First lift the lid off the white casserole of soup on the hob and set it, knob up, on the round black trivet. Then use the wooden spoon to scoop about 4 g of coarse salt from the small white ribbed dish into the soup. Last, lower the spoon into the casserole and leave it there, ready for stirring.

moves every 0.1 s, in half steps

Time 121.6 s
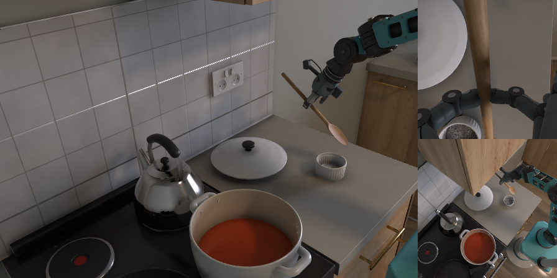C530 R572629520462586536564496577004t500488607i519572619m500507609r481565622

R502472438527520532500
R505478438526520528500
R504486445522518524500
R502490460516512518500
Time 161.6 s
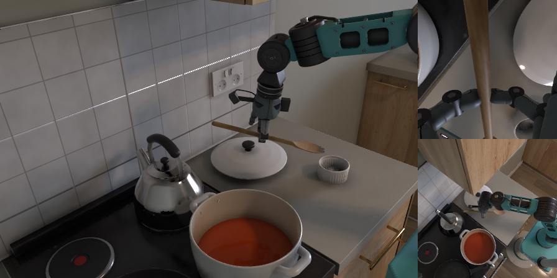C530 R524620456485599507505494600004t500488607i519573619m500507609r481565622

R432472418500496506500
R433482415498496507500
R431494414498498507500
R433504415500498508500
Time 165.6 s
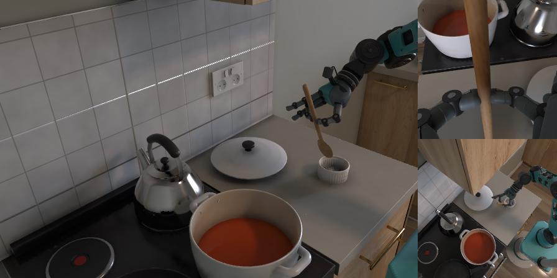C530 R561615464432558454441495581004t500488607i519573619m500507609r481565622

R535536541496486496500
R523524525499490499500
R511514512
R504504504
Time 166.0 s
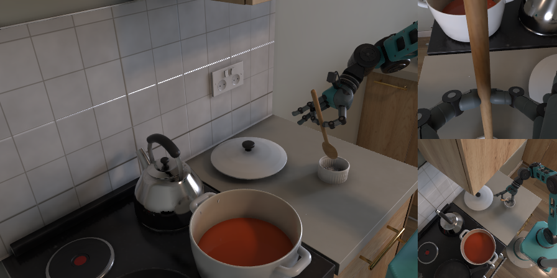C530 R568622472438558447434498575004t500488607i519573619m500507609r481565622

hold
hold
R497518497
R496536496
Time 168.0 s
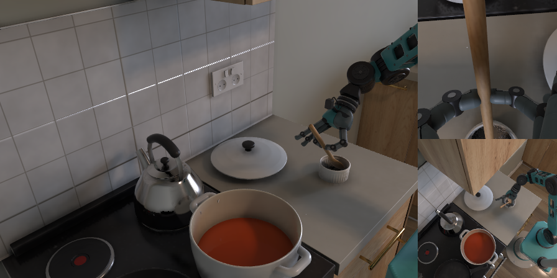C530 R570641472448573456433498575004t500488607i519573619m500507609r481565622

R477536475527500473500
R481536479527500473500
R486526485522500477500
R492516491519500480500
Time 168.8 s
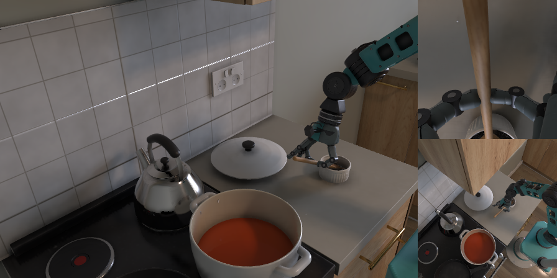C530 R565650467473594479433497574004t500488607i519573619m500507609r481565622

R488510487519500480500
R486514485519500480500
R485512487518498481500
R488506490515500484500
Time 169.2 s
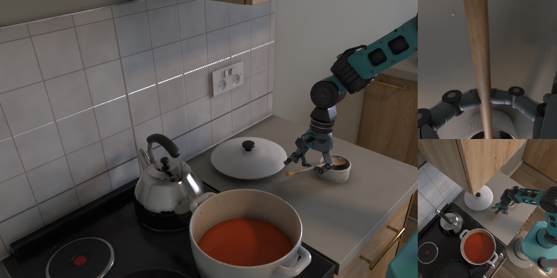C530 R563653464488599493432497573004t500488607i519573619m500507609r481565622

R490496493512500489500
R493488493509500492500
R496488496
hold
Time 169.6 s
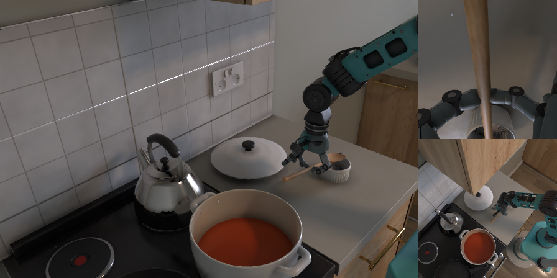C530 R561652463495600499432497573004t500488607i519573619m500507609r481565622

hold
hold
hold
hold
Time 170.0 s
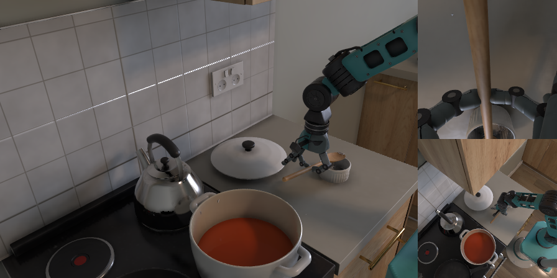C530 R561651463495600499432497573004t500488607i519573619m500507609r481565622

hold
hold
R497490497503500497500
R490476490506500495500
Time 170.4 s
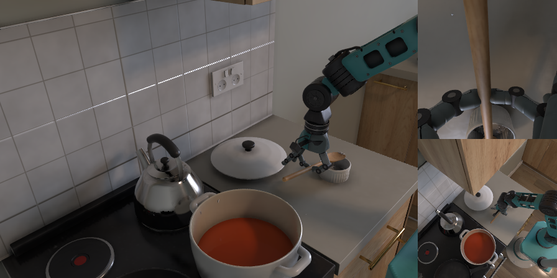C530 R561651463495600500432497573004t500488607i519573619m500507609r481565622

R471464469
R455458449504500499500
R443454433503502503500
R438452424501502504500
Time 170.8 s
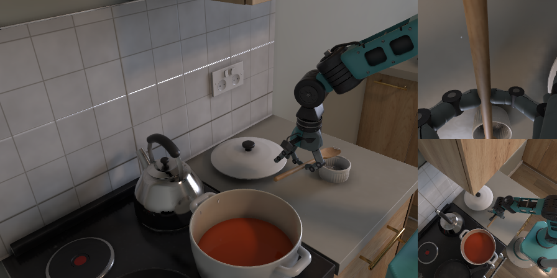C530 R553642453496600503432495573004t500488607i519573619m500507609r481565622

R435452424501502504500
R434454422501500504500
R434456422500500506500
R432460421500502506500
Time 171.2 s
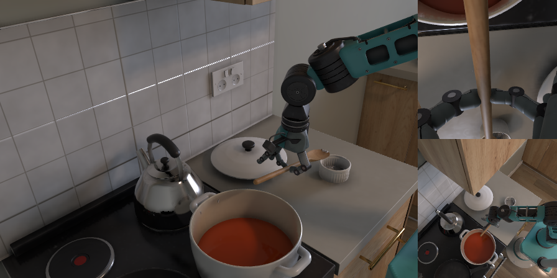C530 R541634439493600504433493574004t500488607i519573619m500507609r481565622

R431466419498502504500
R430472418498502504500
R430478418498500507500
R431484417498500507500
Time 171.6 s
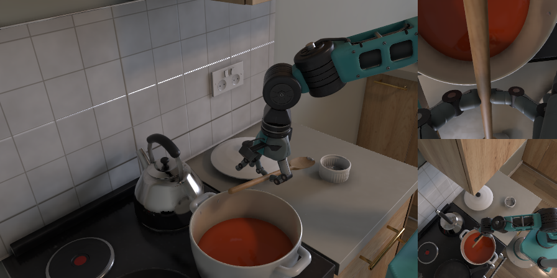C530 R524626420489599503434491575004t500488607i519573619m500507609r481565622

R431490417497502506500
R430496418497502506500
R430498418497500506500
R432496418497500508500
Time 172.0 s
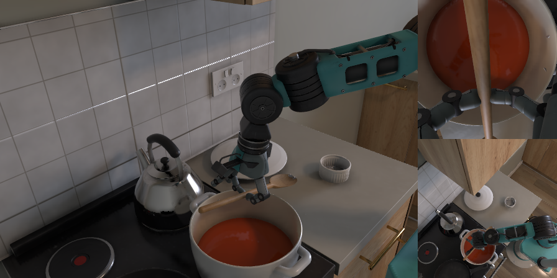C530 R510625402486599502435489575004t500488607i519573619m500507609r481565622

R445488426492500515500
R461478440488498522500
R487468466483496532500
R509462483477494540500
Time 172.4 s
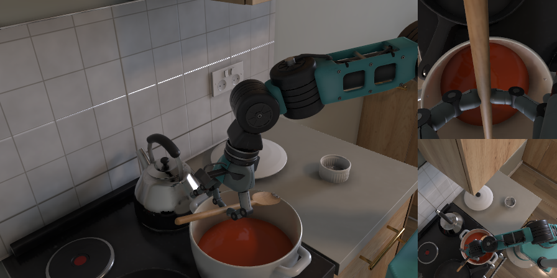C530 R501622390474597496436486575004t500488607i519573619m500507609r481565622

R526456498476492544500
R532460503476492544500
R538464506476492544500t500515492m500475476
R542470510474492543500
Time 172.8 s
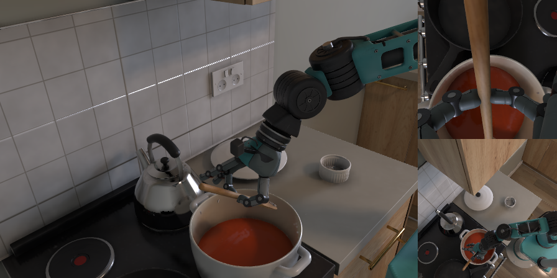C530 R507612389444579476438478575004t500487607i519573619m500507609r481565622

R543474512474492543500
R545480513474492543500
R543486514476494542500
R540490514480494537500
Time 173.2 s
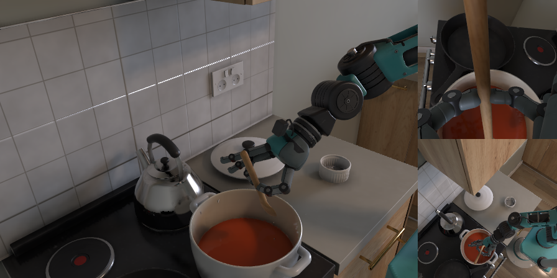C530 R515608391427556462440474576004t500487607i519573619m500507609r481565622

R531494510485496528500
R519494509489498518500
R502482509494498503500
R491468514496500490500
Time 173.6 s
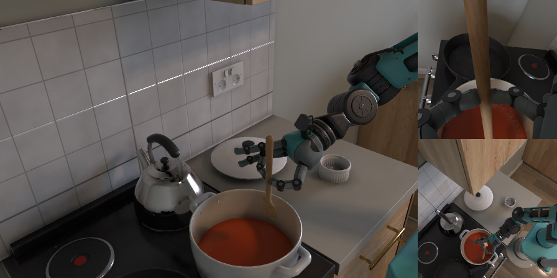C530 R520605393420539455443472577004t500487607i519573619m500507609r481565622

R490458534498512483500
R498458559495526483500
R512472581493538487500
R523490593492546494500
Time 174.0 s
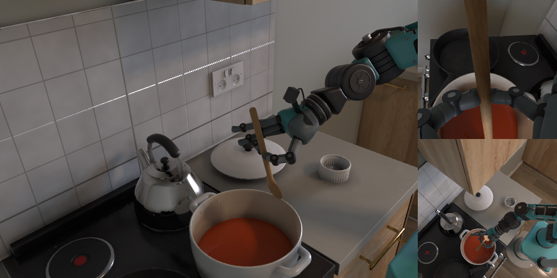C530 R520597405418547466453480586004t500487607i519573619m500507609r481565622

R532496596492550497500
R534498599493552498500
R538500601493552498500
R541500601493550498500
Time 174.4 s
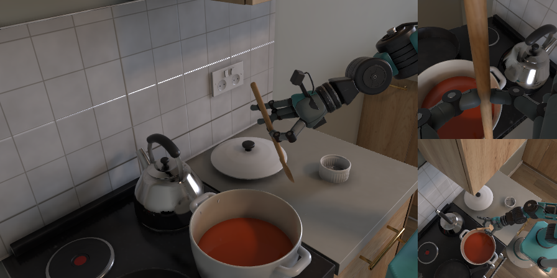C530 R526597423412546491483486597004t500487607i519573619m500507609r481565622

R544502601493548498500
R544506598494548497500
R547510598494550497500
R550512595494550497500
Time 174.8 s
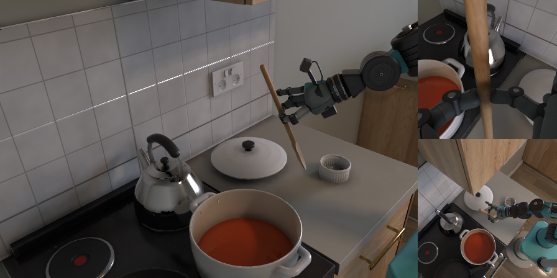C530 R535598444414548519517491598004t500487607i519573619m500507609r481565622

R553514593493548498500
R554518591494548497500
R556524590494548497500
R559528587496550498500
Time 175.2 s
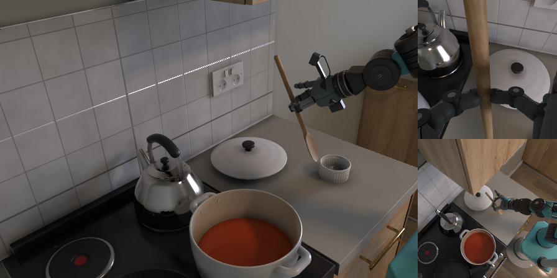C530 R548602467428551547553496585004t500487607i519573619m500507609r481565622

R562530585496550498500
R562532582496548498500
R563536578496548496500
R565538576496550496500
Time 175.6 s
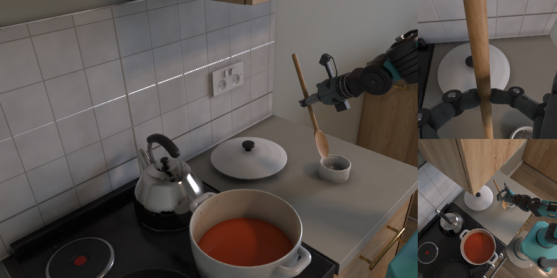C530 R561609484449554567579498562005t500487607i519573619m500507609r481565622

R568540573497550497500
R568542571497548497500
R565542562497546497500
R559538555497542497500
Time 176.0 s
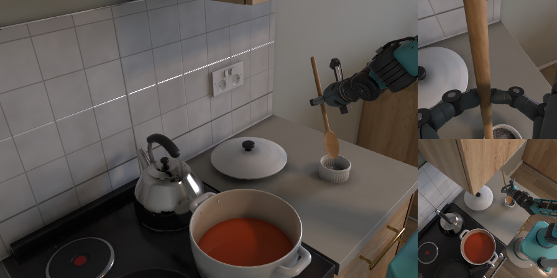C530 R576618499475557579595498531005t500487607i519573619m500507609r481565622

R545530540499532499500
R530520527499522499500
R514510512
hold
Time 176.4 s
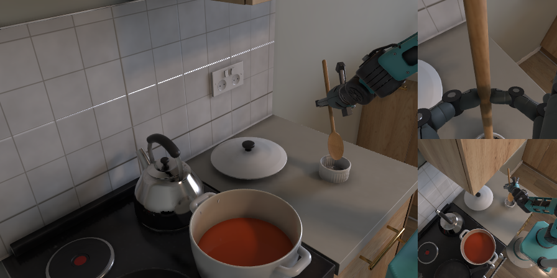C530 R583622506489558581599498515005t500487607i519573619m500507608r481565622

hold
Rt500515490m500475477
R500502500
R498518504
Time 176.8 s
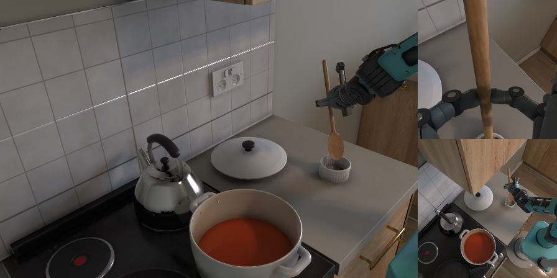C530 R583622506489558581599497515004t500487607i519573619m500507609r481565622

R497534508499500501500
R495546513499498501500
R495550513499498501500
R495546507499498501500
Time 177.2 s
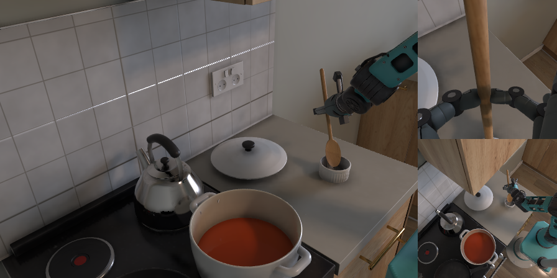C530 R582631508488558580599498516004t500487607i519573619m500507609r481565622

R497536500497498500500
R502522490496500498500
R504512480496500498500
R506500468501500501500
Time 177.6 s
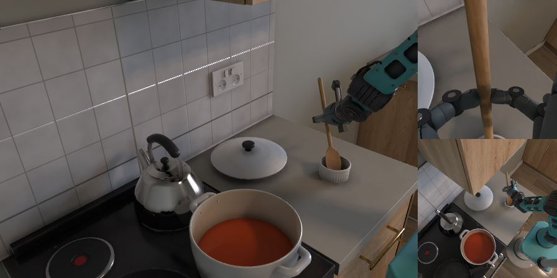C530 R582637506488560579599498516004t500487607i519573619m500507609r481565622

R506494459508500503500
R507490455513500502500
R509490459514500501500
R503500486500500500500
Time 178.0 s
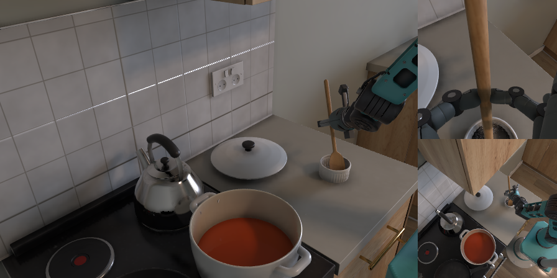C530 R584635498487554583599498516004t500487607i519573619m500507609r481565622

R498514515483500497500
R494526535470502495500
R493532539463500493500
R493536539461500493500
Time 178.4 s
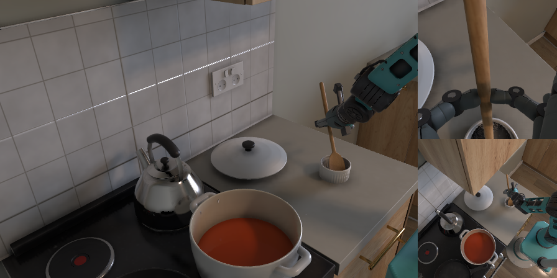C530 R583639503490568573599498516004t500487607i519573619m500507609r481565622

R493536537461500496500
R493538534462500494500
R493538531465498494500
R496530522468498494500
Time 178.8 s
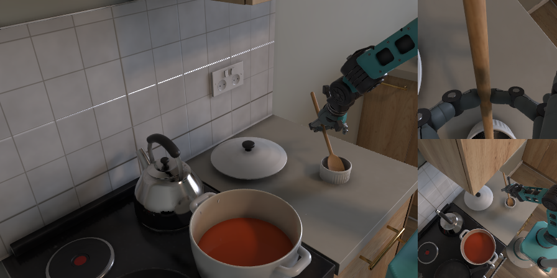C530 R582646509493583555599498516004t500487607i519573619m500507609r481565622

R499518514472500496500
R498508510476500498500
R497506508478500496500
R498504510478500496500
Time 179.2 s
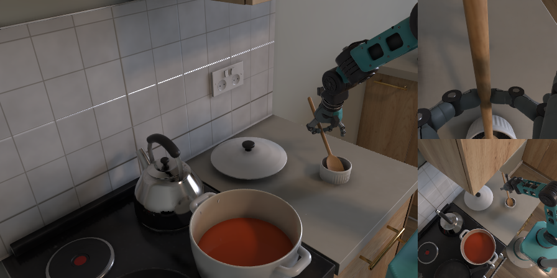C530 R582650512495593537598499517004t500487607i519573619m500507609r481565622

R498508513475500496500
R498512518472502496500
R495514521472502496500
R495512521475500496500
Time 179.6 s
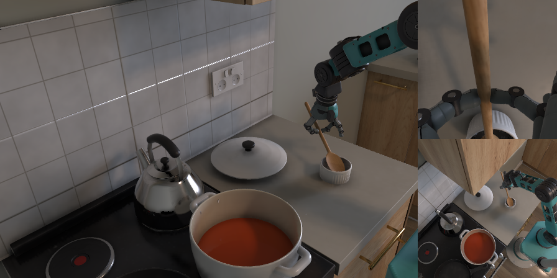C530 R581652515498599517599499517004t500487607i519573619m500507609r481565622

R497506517478500496500
R498496513485500498500
R498488510490500498500
R498490504
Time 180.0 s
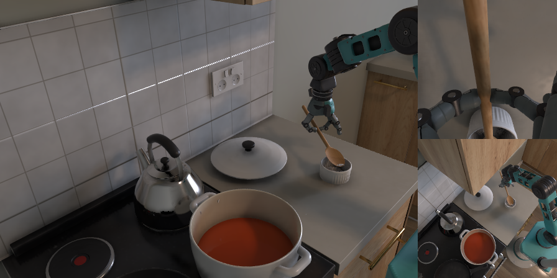C530 R581652518500600505598499517004t500487607i519573619m500507609r481565622

hold
R500498500
hold
hold
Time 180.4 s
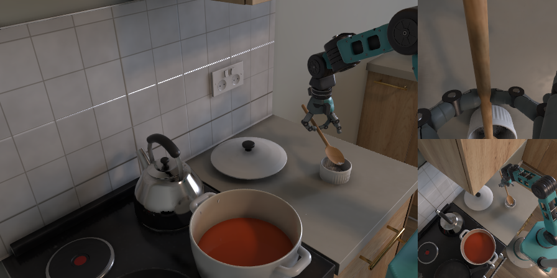C530 R580652518501600504598499517004t500487607i519573619m500507609r481565622

hold
hold
hold
hold
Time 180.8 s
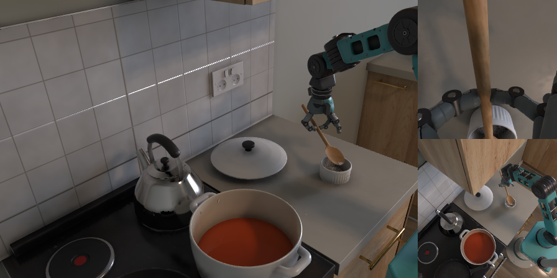C530 R580652518501600504598499517004t500487607i519573619m500507609r481565622

hold
hold
hold
hold
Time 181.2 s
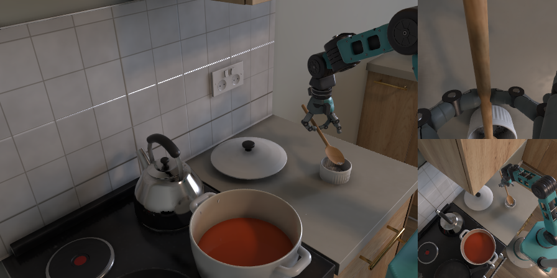C530 R580652518501600504598499517004t500487607i519573619m500507609r481565622

hold
hold
R497488497494500500500
R492476494492500500500
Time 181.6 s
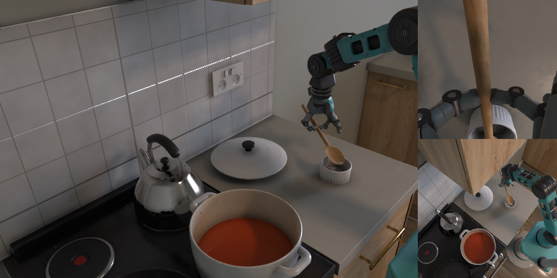C530 R580651518501600503598499518004t500487607i519573619m500507609r481565622

R475464476493500498500
R455458454
R442452437
R438452430
